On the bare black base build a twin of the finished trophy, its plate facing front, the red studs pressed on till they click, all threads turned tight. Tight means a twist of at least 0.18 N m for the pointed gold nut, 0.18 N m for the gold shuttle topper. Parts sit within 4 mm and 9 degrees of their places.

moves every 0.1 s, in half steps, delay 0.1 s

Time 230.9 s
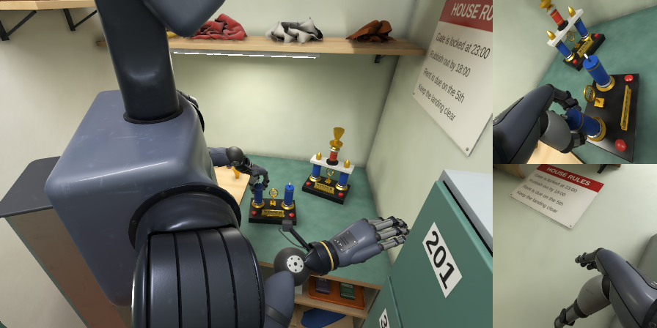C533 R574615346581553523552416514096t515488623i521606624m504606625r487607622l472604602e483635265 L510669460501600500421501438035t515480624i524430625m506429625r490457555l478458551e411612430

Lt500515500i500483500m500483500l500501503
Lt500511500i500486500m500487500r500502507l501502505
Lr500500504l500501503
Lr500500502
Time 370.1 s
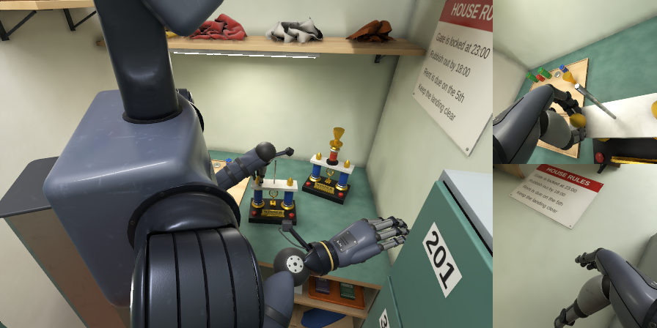C533 R573615346581553523551415514096t515488623i521606624m504606625r487607622l472604602e482635265 L510657460500600500531500405025t515473624i524433625m506433625r490460565l478461559e448636403

L500500500500522500500t500497500i500503500m500502500l501500500
L500500500500540500500t500494499i500502500m500502500e449488521
L497500501500562500500t501484495i499507498m500506498r500500498l500500498
L497500501500586500500t502474490i498511496m500511495r500500497l501500497
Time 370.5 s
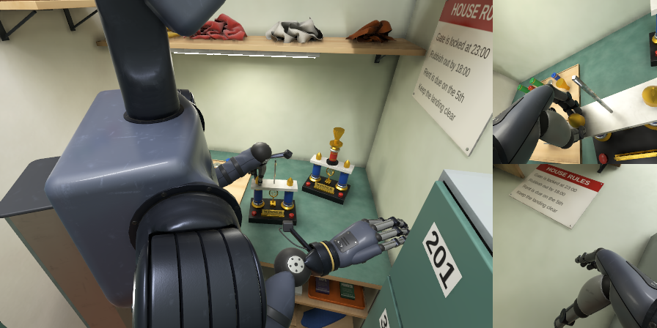C533 R574615346581553523552415514096t515488623i521606624m504606625r487607622l472604602e482635265 L510657460500600500501500400018t516469624i524437625m506435625r490460565l479461559e438633407

L499500502500598500500t501477491m500510496r500500497
L498498504498602499500t500478492m500510496r500500497l501499497e391430576
L498498504498604499500t500479493i499509498r500500497
L499500502499604497500t499480493i499508498m500509497l500500498
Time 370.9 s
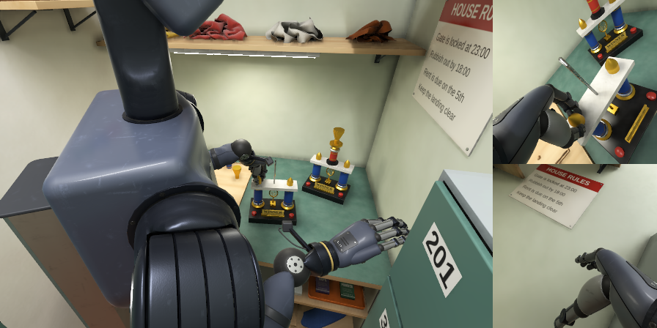C533 R573615346581553523551415514096t515488623i521606624m504606625r487607622l472604602e482635265 L509657459499600500433499426016t517468624i523437624m506436624r490460561l479460555e416619422

L499498502499602497500t499482494r500499497l500500498
L501498503499598497500t498484495i499506498m500507498l500500498
L502500501499592497500t498488496i499505499m500506498r500499497l500499498
L502500501500586500500t498488496i500504499e523388596
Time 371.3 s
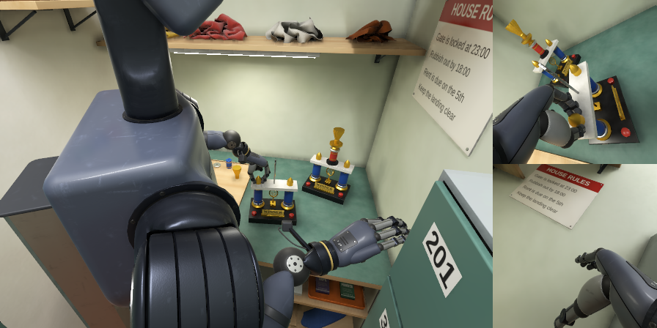C533 R573615346581553523551415514096t515488623i521606624m504606625r487607622l472604602e482635265 L509657459500600500400500490017t516469624i523437625m506435624r490459558l479460552e409593446

L501500503500584500500t498489497i500503499m500505498r500499498l500499499e540422573
L501500503498584499500l500499499
L502498501498588499500t498489497r500499499l500499499
L502498501498592499500
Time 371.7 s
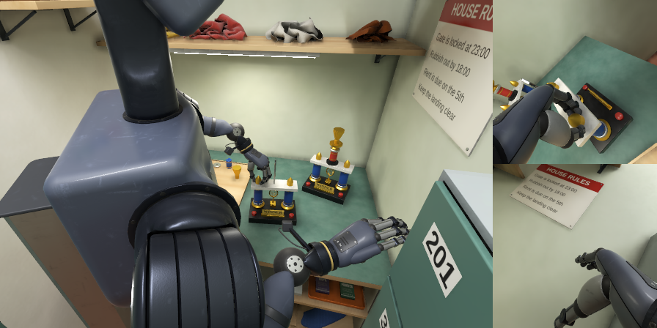C533 R573615346581553523551415514096t515488623i521606624m504606625r487607622l472604602e482635265 L509657460499600500414499552018t516469624i524438625m506435624r490458556l478459551e418582458

L502500501498596499500
L504498500498580499500
L503498499500542500500
L503498499
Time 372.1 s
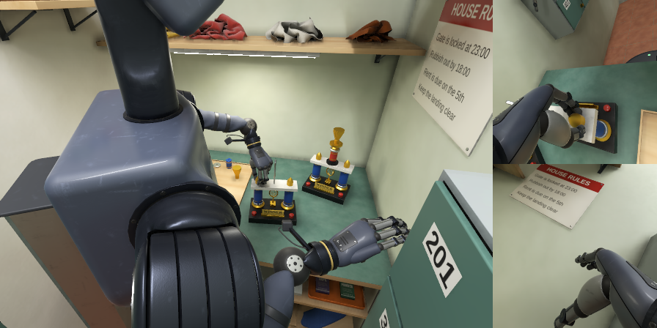C533 R574615346581554523552416514096t515488623i521606624m504606625r487607622l472604602e482635265 L509657460500600500453500588018t516469624i524437625m506436624r490458556l478458551e430585462

hold
hold
L503498499500494500500t498493498i500502499m500503499
L503498499500482500500t500499500i500501500m500501500
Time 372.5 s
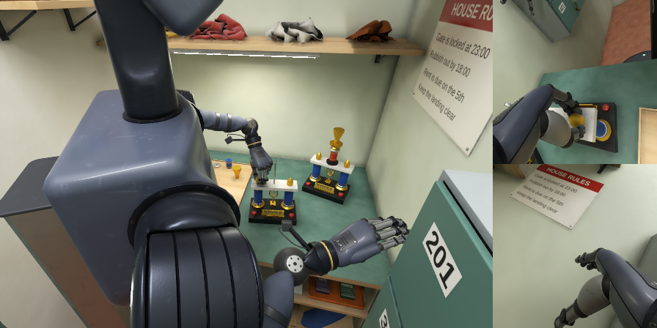C533 R573615346581553523551415514096t515488623i521606624m504606625r487607622l472604602e482635265 L509657460500600500452500588018t516469624i524437625m506435624r490458556l478458551e430585462

L503500497500452500500t500501500i500499500m500499500e459508479
L503500499500420500500t500502500i500498500m500498500e434512466
L498500499500406500500m500499500
L499500497500404500500e431524449
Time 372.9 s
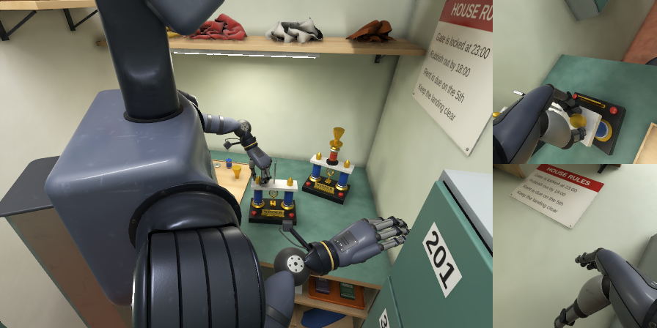C533 R574615346581553523551416514096t515488623i521606624m504606625r487607622l472604602e482635265 L510657460499600500415499553023t516473624i524435625m506434625r490458556l478458551e418586457

L502500496500404500500t501498500e438568422
L501500498500404500500e455586410
L500498500503404499500
L502498501503400499500t500499499e499604394
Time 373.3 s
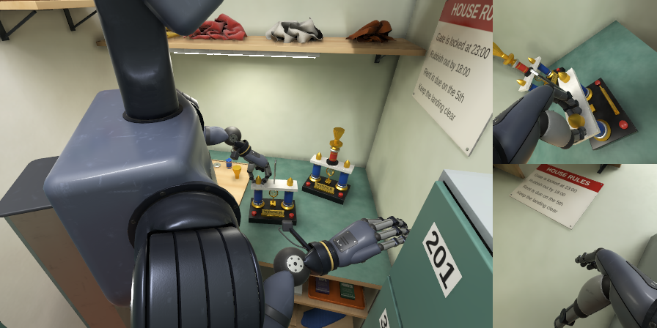C533 R573615346581553523551415514096t515488623i521606624m504606625r487607622l472604602e482635265 L509657459500600499401500486022t516472625i524435625m506434625r490458556l478458551e409601440

L502500501502394501500t500499499
L502500501502390501500
L502498501502388501500
L502498501502386501500
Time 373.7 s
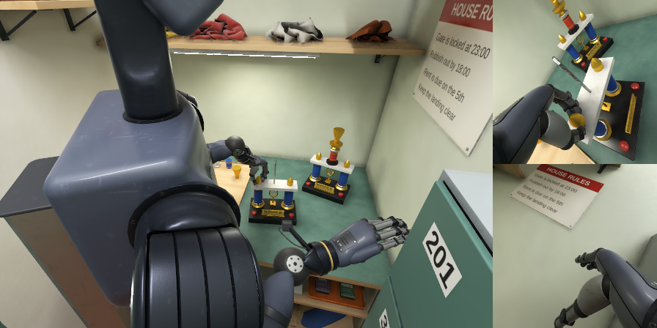C533 R573615346581553523552415514096t515488623i521606624m504606625r487607622l472604602e482635265 L509657460500600499441500419022t516472624i524435625m506434625r490458556l478458551e419625415

L503500499502386501500e623568421
L503500499499388502500t501499500e617544463
L503500499499392502500e609524492
L502498501501428503500
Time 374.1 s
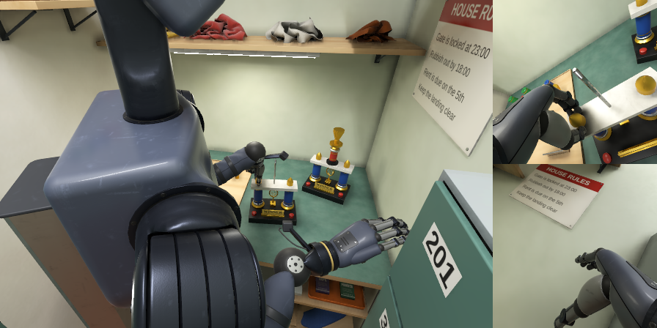C533 R574615346581553523552416514096t515488623i521606624m504606625r487607622l472604602e482635265 L509657460501600499519499402022t516472624i524435625m506434625r490458556l478458551e443635405

L500498500501472503500
L498500499502494501500
hold
Lt499499500
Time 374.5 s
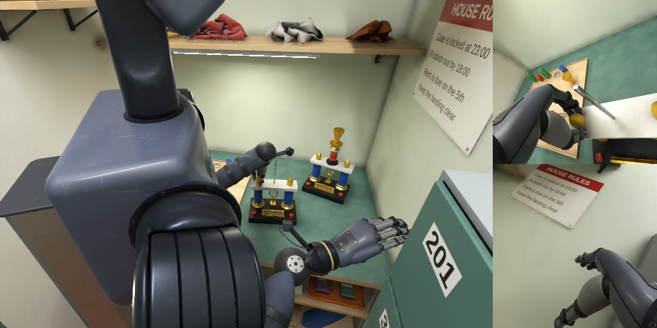C533 R573615346581553523551415514096t515488623i521606624m504606625r487607622l472604602e482635265 L510657460500600500531500405022t517472624i524435625m506434625r490458556l478458551e447635405

Lt498501501i499501501m500502501r500502510l501503508
L502500501499504502500t499496499i499500500m500501500
L500498500500512500500t500484496i499506499m500507498r500501505l501501505
L498498499500530500500t501478493i499509497m500510496r500500497l500499498
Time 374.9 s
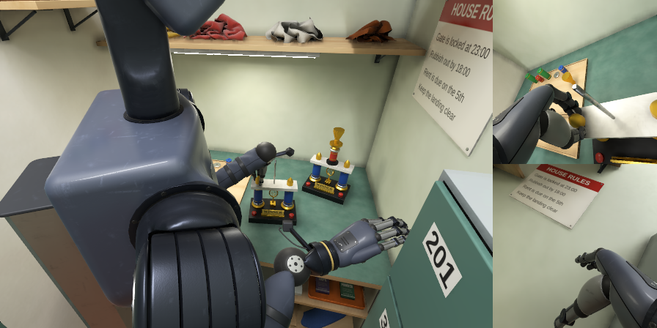C533 R574615346581554523552416514096t515488623i521606624m504606625r487607622l472604602e482635265 L510657460500600500527500404019t516470624i523436625m506436625r490460565l479461558e446635405

L497498501500548500500r500500497l501500497
L499500502500572500500t501482494i499508498r500500497l501500498e413472538
L499500502500592500500t500484495i499506498m499508497r500500497l500499498
L497498501500602500500t500485496i499505499l500500498
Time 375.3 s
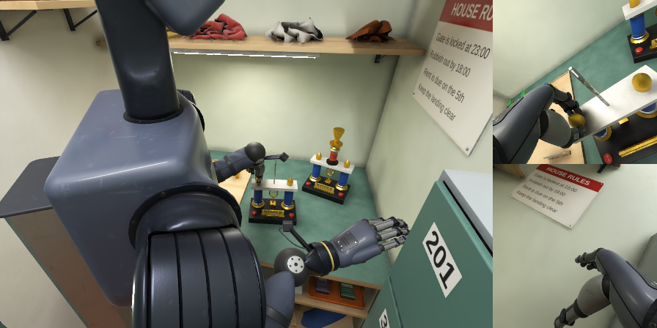C533 R574615346581553523551415514096t515488623i521606624m504606625r487607622l472604602e482635265 L510657460499600500477500403017t516469624i524438625m506436625r490460560l479460555e429630412

L499500502499604497500t500487496i499504499m500506498r500500497l500500498
L499500502499604497500t499488496m500505498r500499498l500499498e407402595
L499500502500604500500t499490497i499503499m500504499
L499500502500598500500t498491498r499499499l500499499
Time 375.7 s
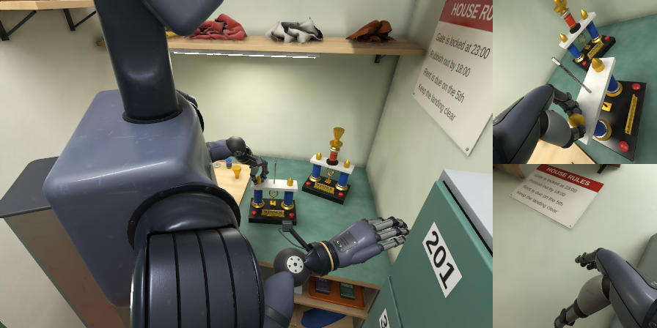C533 R573615346581553523551415514096t515488623i521606624m504606625r487607622l472604602e482635265 L509657459499600500415499447017t517469624i523437625m506436625r491459558l479459552e410610432

L499500502498594499500t498492498i500503499r499499499l500499499
L500500500498588499500
L501500503498580499500r500499499e531400582
L501500503498576499500t499492498i500502500m500504499r500499499
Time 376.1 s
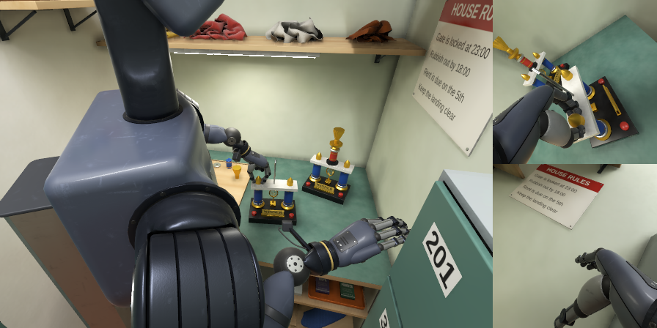C533 R573615346581553523551415514096t515488623i521606624m504606625r487607622l472604602e482635265 L509657460499600500400499509018t516469624i524437625m506436625r490458557l478458551e411585453

L501500503498580499500t499492498r500499499e541478536
L502500501499584497500t499493498m500503499e545520518
L502500501499590497500t499494498e556530516
L502500501498598499500i499501499m500502499r500500501
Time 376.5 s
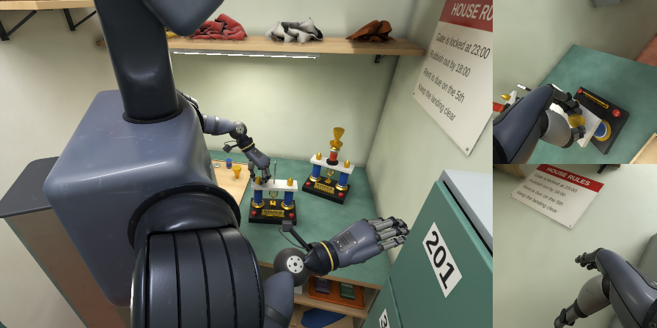C533 R573615346581553523551415514096t515488623i521606624m504606625r487607622l472604602e482635265 L509657460500600501424500566018t516470624i524437625m506436625r490457556l478458551e421585459

L502498501499580502500t498494498l500500501
L504498500500540500500t499493498
L503498499t498489497i500504499m500504498
Lt498485496i499506499m500506498
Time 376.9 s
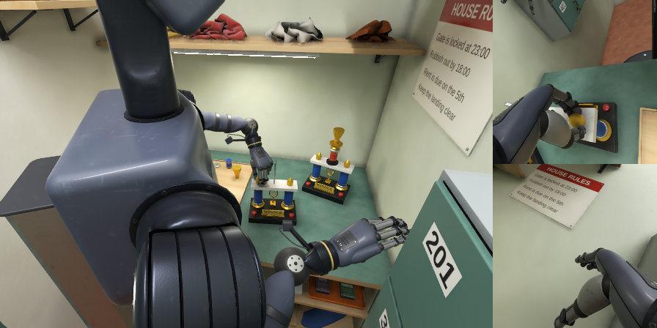C533 R574615346581554523552416514096t515488623i521606624m504606625r487607622l472604602e482635265 L509657460500600500453500588018t517470624i523437624m506436625r490457557l478458552e429587461

Lt498484496r500499499l501500499
L503498499499498502500t500492498i500503499m500503499r500500499
L503498499499492502500t501501500i500499500m500500499r500501500l500500501
L503500499500468500500t500502500i500498500m500499500r500500501l499500501
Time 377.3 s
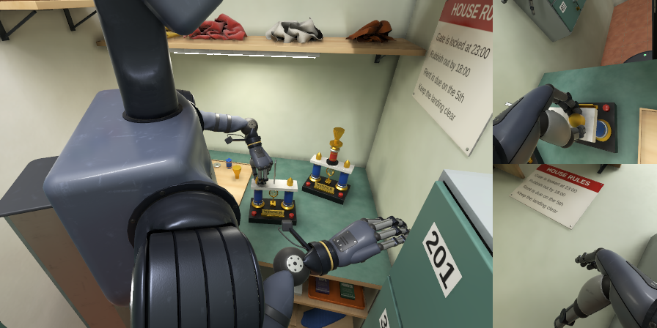C533 R573615346581553523551415514096t515488623i521606624m504606625r487607622l472604602e482635265 L509657460500600500450500587019t517470624i524437625m506436625r490458556l478458551e429586461

L502500496500432500500t500502500i500498500m500498500e442506474
L499500497500408500500e427516458
L498500499500402500500m500499500
L498498499501404498500i500501500e437536439
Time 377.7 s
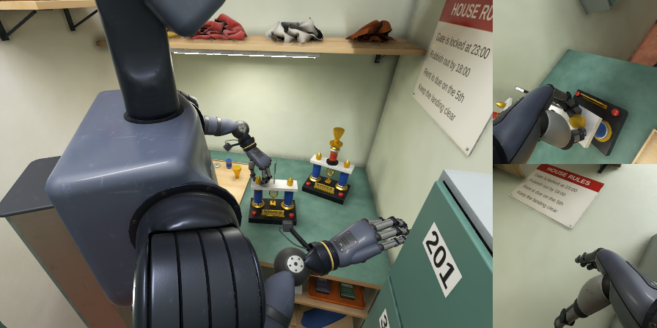C533 R573615346581553523551415514096t515488623i521606624m504606625r487607622l472604602e482635265 L510657460499600500410499543023t516473624i524435625m506434625r490457557l477458552e416587455

L501500498501406498500t501499499e449584409
L503500499502404501500r500501501e468600400
L502500501502400501500t499501500i500499500m500499500r500500502l501502503
L502500501502394501500i500498500r500500502e522614383
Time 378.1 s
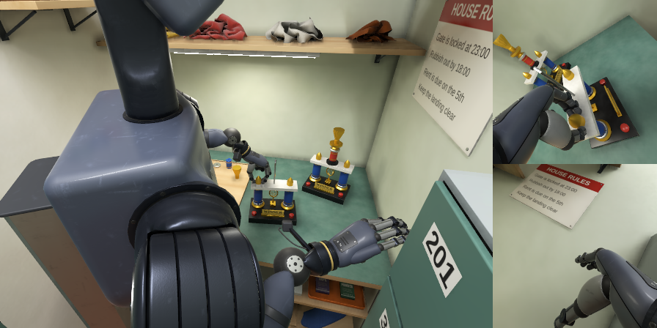C533 R573615346581553523552416514096t515488623i521606624m504606625r487607622l472604602e482635265 L509657460500600500404500474023t516473624i524435625m506434625r490458558l478459553e409606435

L500500500502390501500r500500502
L503500499502388501500r500500502l501500502
L503500499502388501500
L503500499499388502500r500500502l500500502e619572420
